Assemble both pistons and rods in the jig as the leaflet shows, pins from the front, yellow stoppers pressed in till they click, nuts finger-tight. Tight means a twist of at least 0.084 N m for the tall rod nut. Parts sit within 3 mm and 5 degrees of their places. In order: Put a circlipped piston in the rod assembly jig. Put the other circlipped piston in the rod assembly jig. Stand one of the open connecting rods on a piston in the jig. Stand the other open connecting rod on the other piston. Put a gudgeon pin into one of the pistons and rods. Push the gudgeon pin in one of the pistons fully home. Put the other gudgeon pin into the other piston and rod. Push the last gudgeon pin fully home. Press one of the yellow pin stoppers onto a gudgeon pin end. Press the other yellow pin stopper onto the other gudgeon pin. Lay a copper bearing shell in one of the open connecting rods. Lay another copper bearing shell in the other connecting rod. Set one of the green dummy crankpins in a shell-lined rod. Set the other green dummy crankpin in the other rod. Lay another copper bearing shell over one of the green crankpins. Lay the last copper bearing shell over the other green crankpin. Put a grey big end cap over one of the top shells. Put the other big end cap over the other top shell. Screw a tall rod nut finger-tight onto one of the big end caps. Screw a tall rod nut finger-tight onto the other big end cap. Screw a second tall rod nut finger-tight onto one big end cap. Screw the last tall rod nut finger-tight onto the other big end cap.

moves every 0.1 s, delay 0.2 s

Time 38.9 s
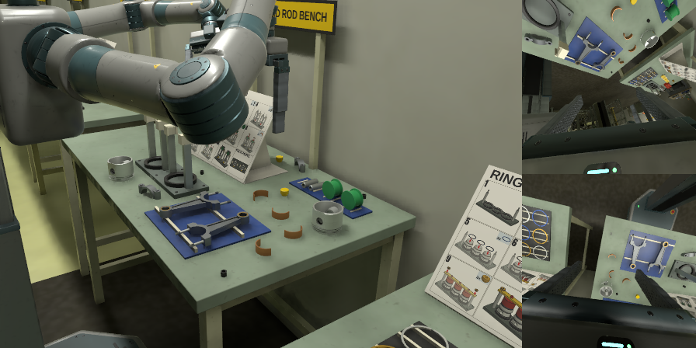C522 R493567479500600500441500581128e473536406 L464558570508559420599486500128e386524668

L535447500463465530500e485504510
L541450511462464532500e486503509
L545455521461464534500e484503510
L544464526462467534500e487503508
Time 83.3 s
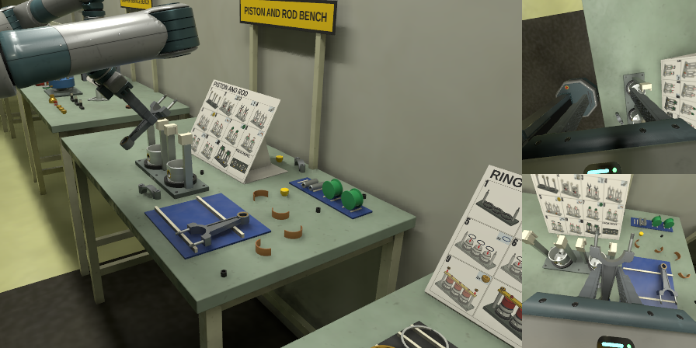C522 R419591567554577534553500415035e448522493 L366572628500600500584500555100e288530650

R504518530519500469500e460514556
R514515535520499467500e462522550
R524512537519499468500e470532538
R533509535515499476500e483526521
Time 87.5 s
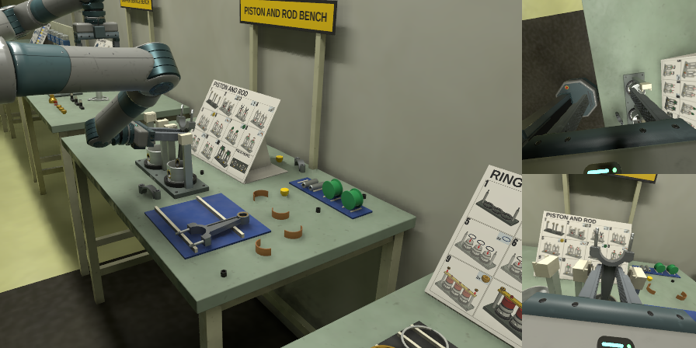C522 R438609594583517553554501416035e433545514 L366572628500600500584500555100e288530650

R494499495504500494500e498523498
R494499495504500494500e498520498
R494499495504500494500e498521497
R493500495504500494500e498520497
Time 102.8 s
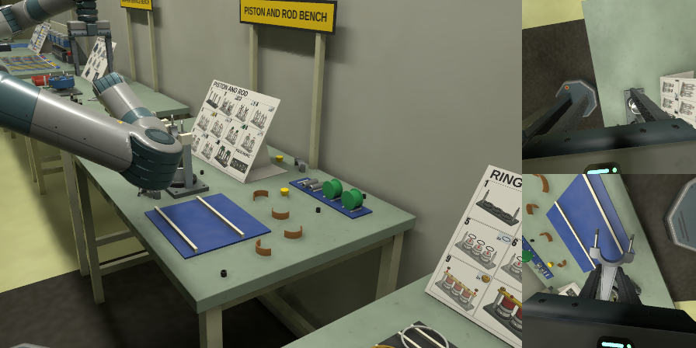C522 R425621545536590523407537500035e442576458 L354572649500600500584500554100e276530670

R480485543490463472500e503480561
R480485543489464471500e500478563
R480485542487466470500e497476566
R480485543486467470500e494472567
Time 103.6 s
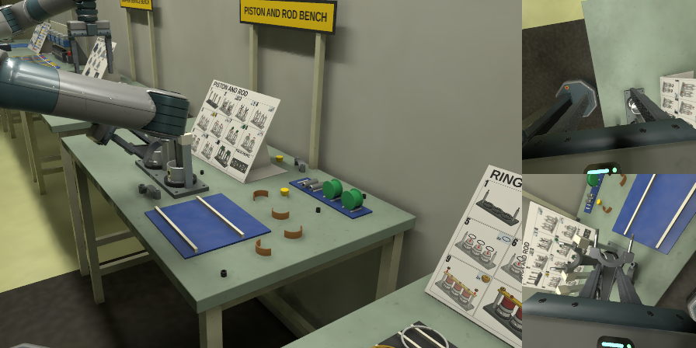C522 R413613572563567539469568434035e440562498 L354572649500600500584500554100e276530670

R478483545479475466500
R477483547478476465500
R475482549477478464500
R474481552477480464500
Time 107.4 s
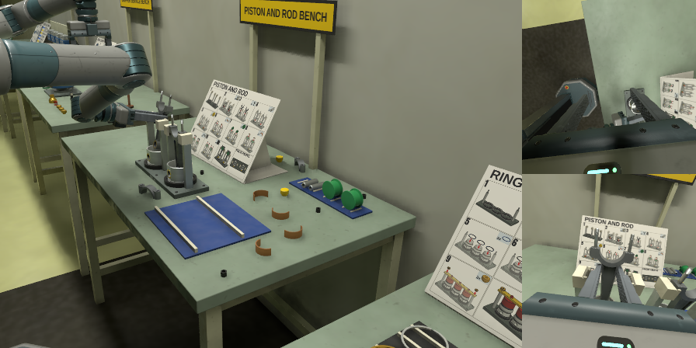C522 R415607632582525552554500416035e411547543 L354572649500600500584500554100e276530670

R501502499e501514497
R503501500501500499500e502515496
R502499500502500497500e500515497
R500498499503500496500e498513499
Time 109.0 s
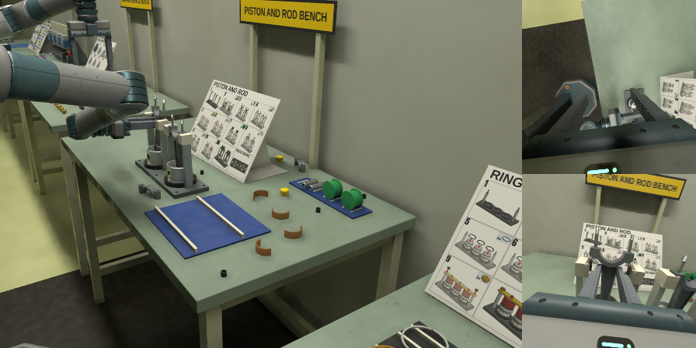C522 R412609631584508554554500416035e409564540 L354572649500600500584500554100e276530670

R494500495503500495500e495518497
R496501496502500496500e495519496
R498503497e497517495
R499503498e498516494
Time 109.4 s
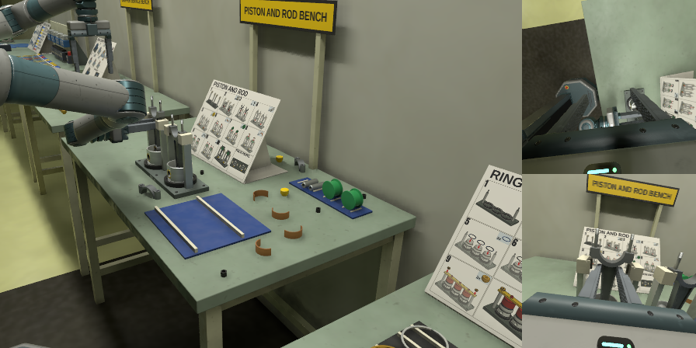C522 R410610629584501554554500416035e407571539 L354572649500600500584500554100e276530670

R499504498e498515494
R500504498e498515494
R499504498e498515493
R500504498e498515493
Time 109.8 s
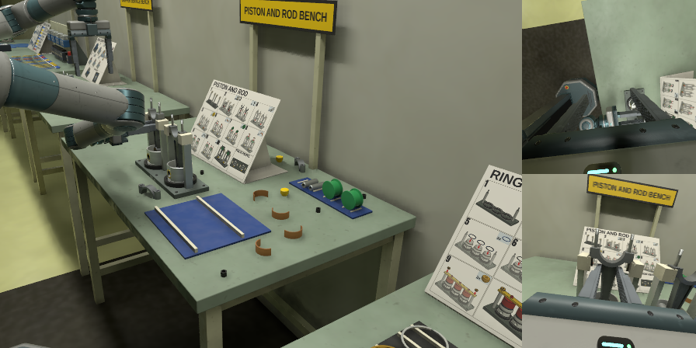C522 R410611629584501554554500416035e407574538 L354572649500600500584500554100e276530670

R500505499e497516493
R500505499e497515493
R500505499e497515493
R500505498e497515493
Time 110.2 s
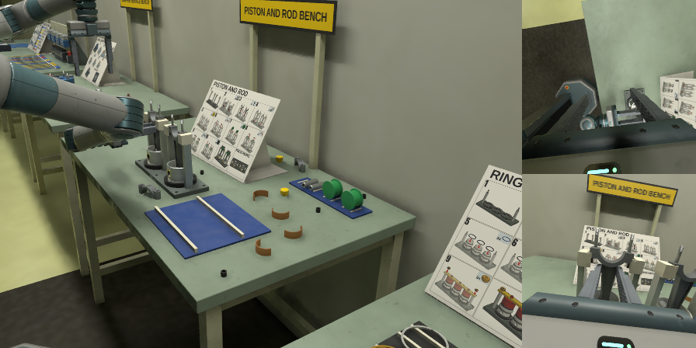C522 R410613629584500554554499416035e407579536 L354572649500600500584500554100e276530670

R500504498e498512494
hold
hold
hold
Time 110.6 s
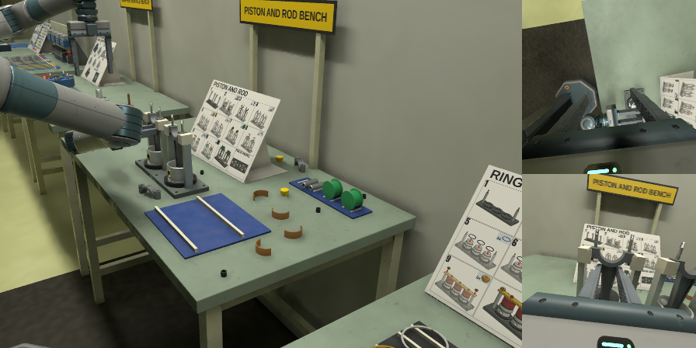C522 R410615629584500554554499416035e406583533 L354572649500600500584500554100e276530670

hold
R500498499
hold
hold
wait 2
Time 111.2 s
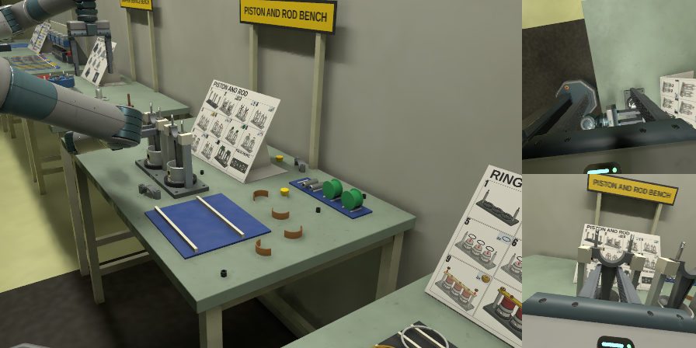C522 R410615629584500554554499416035e406584533 L354572649500600500584500554100e276530670

hold
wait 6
R500499498500500500515
hold
R499500498
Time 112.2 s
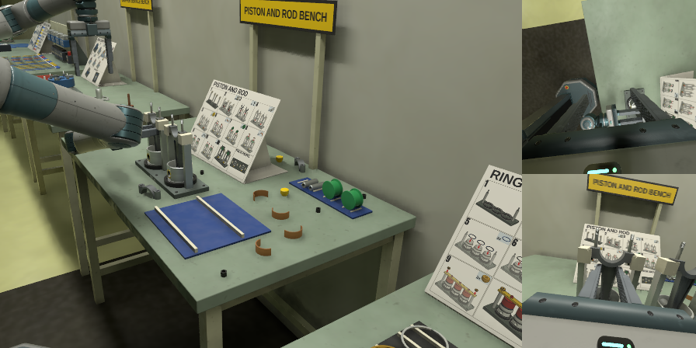C522 R410615629584500554554500416040e406584533 L354572649500600500584500554100e276530670

R492500494e497508497
R485500489e495517492
R475499478e494528484
R469499467e493538476
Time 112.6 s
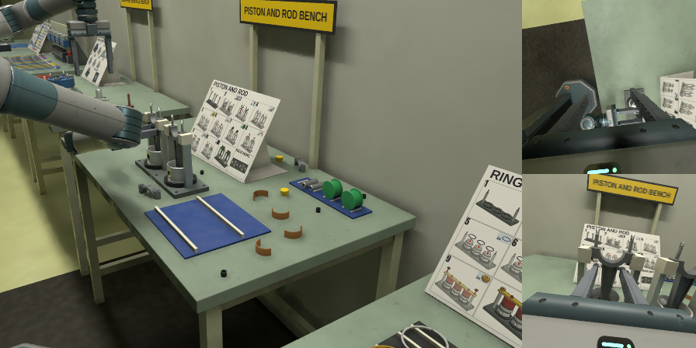C522 R409615628584500554554499416050e405586532 L354572649500600500584500554100e276530670

R473499450499500502500e498548459
R484500435498500503500e502557439
R502501423497500505500e506561418
R517503417497500506500e506560403
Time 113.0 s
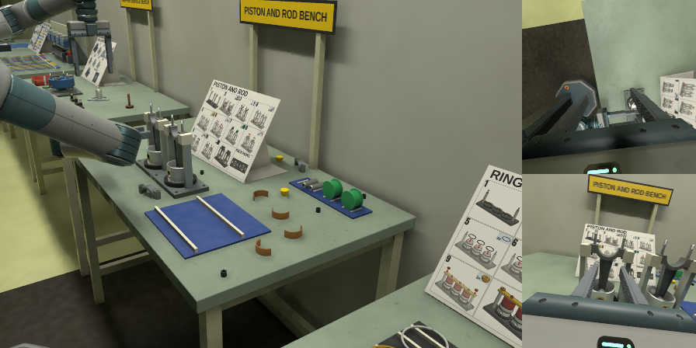C522 R401615618584502554554499416050e404594526 L354572649500600500584500554100e276530670

R529504415496500507500e501557393
R534505415496501507500e494550389
R536505415495501508500e499533394
R536505415494500508500e510512402
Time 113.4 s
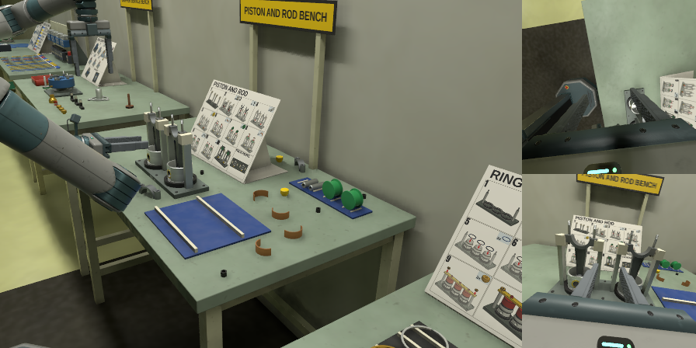C522 R407617592583513555555500417050e407616491 L354572649500600500584500554100e276530670

R538506416494500509500e522493408
R541506418493500510500
R548506425493500511500
R556506434492500512500
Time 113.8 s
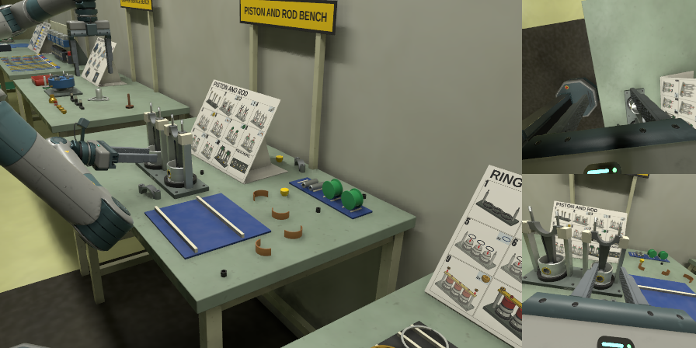C522 R417619570581523554555499417050e410619469 L354572649500600500584500554100e276530670

R566505453492499512500
R574504473492499512500
R579502497492499512500
R580501515492500513500
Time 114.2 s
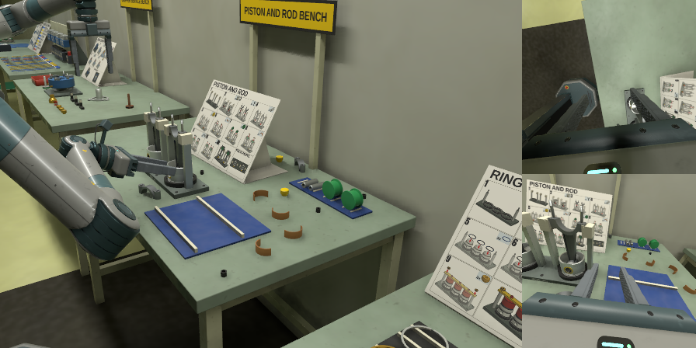C522 R438622551576539551556499417050e422605440 L354572649500600500584500554100e276530670

R578499529493500513500
R575498537493500513500
R573498542493499512500
R572497544493499511500
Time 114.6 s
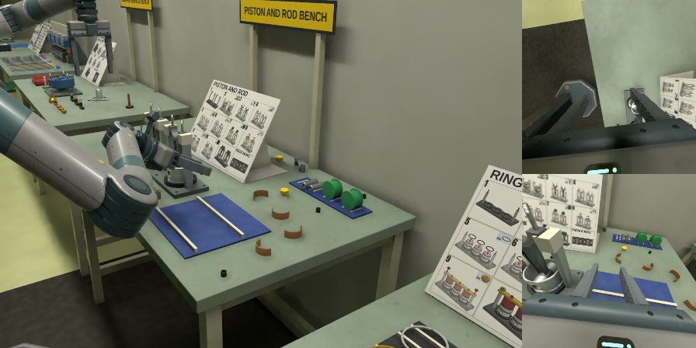C522 R459623556571551548556499417050e430595440 L354572649500600500584500554100e276530670

R570497544494499510500
R568497542495499509500
R562497539496499508500
R556498535496499506500
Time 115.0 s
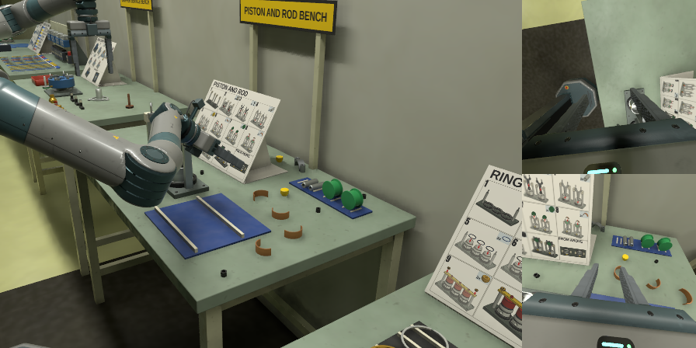C522 R484623571564564543557499418050e439583457 L354572649500600500584500554100e276530670

R547498530497499505500
R539498525
R531498519498500502500
R523499514
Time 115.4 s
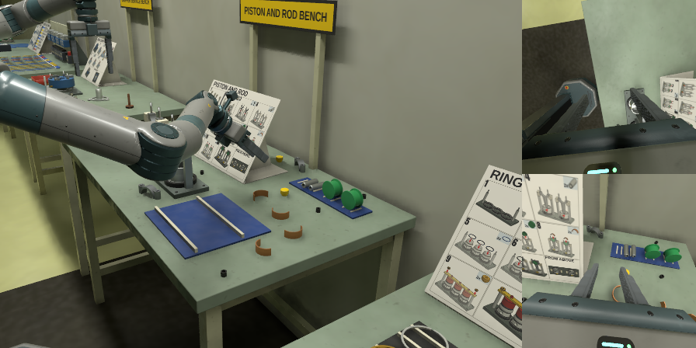C522 R499622581559569542557500418050e441578468 L354572649500600500584500554100e276530670

R515499509499500501500
hold
hold
hold
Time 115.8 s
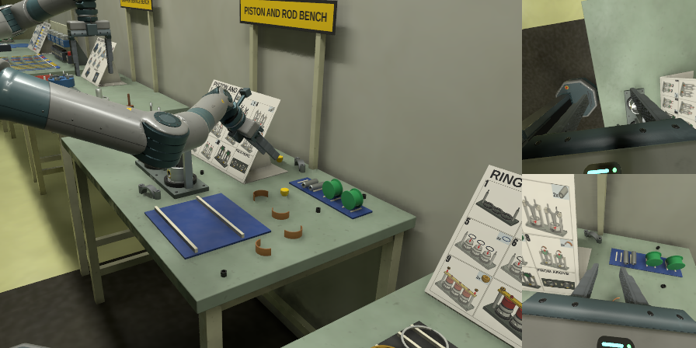C522 R506622586558571541557500418050e442574477 L354572649500600500584500554100e276530670

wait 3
R499500499
hold
R499500499
hold
hold
B502497500
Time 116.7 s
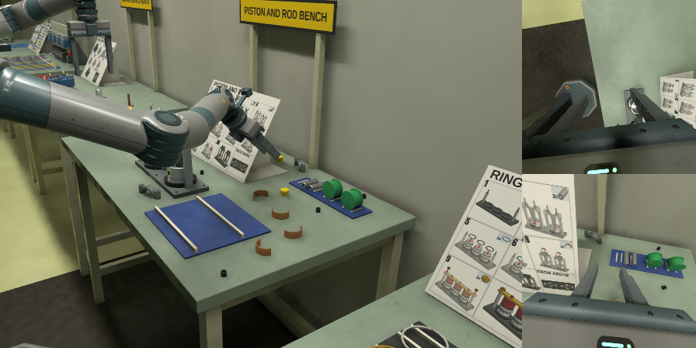C522 R506622586558571541557500418050e442574477 L354572649500600500584500554100e276530670

B509489500
B519476501
B528465501
B533458501
B533458501
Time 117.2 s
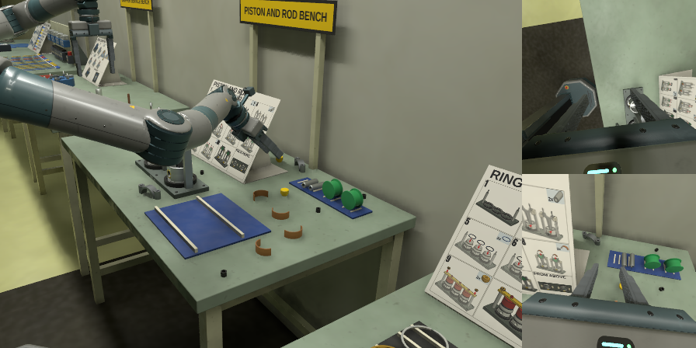C522 R510621585558570540558499418050e447574476 L358572648501600499584500555100e281530668

B529463501
B521473501
B511486500
hold
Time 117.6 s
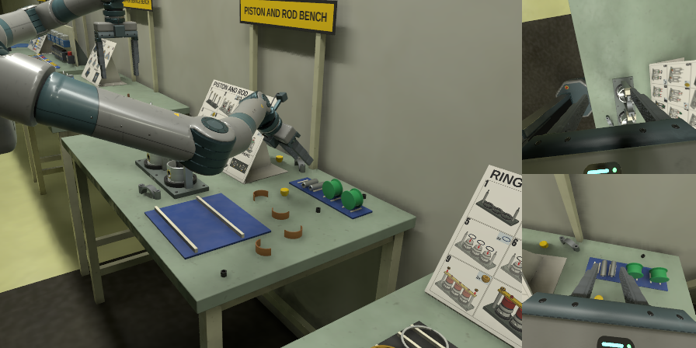C522 R533624577557571541558501418050e467574468 L381572639499600500584501555100e301530661

hold
hold
hold
hold
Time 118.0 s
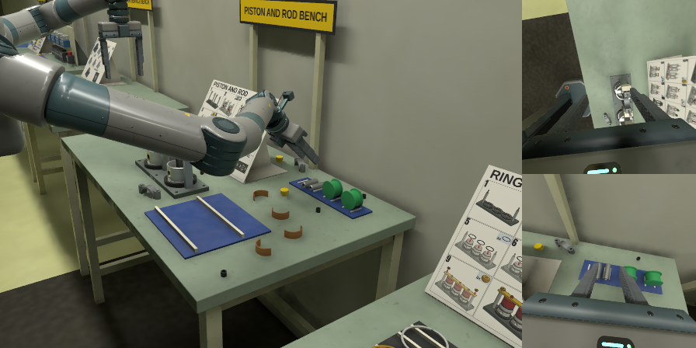C522 R535622576558571541558500418050e471574467 L382572638500600500584500555100e304530659

hold
hold
hold
hold
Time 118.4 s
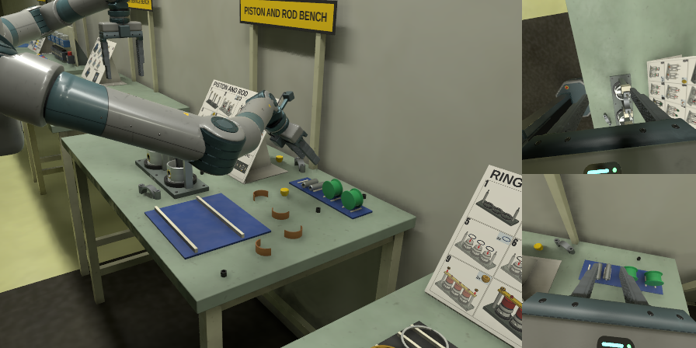C522 R536623576558571541558500418050e471574467 L384572638500600500584500555100e305530659

hold
hold
hold
hold
